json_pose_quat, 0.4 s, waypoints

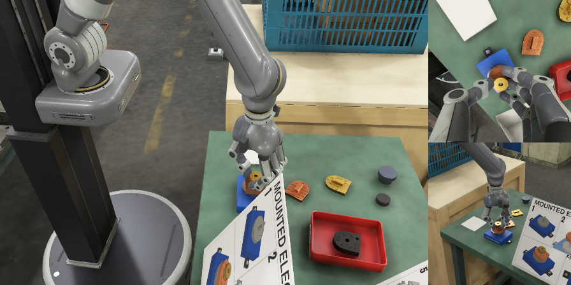R 533 -163 907, 2 -1 -100, 88 -47 2, 25, tips 0 -23 175, 30 13 175, 0 26 178, -30 11 174. Base. Camera 535 -818 1586, -12 74 -66, 99 14 -2
{"arm": {"position": [0.533, -0.163, 0.907], "rotation": [0.010, 0.857, 0.515, 0.006], "gripper": 0.025, "thumb": [0.000, -0.023, 0.175], "index": [0.030, 0.013, 0.175], "middle": [0.000, 0.026, 0.178], "ring": [-0.030, 0.011, 0.174]}, "base": [0.000, 0.000, 0.000]}

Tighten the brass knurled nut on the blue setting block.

{"arm": {"position": [0.535, -0.165, 0.908], "rotation": [0.013, 0.996, 0.094, 0.000], "gripper": 0.010, "thumb": [0.000, -0.014, 0.172], "index": [0.030, 0.017, 0.176], "middle": [0.000, 0.014, 0.176], "ring": [-0.030, 0.015, 0.176]}}
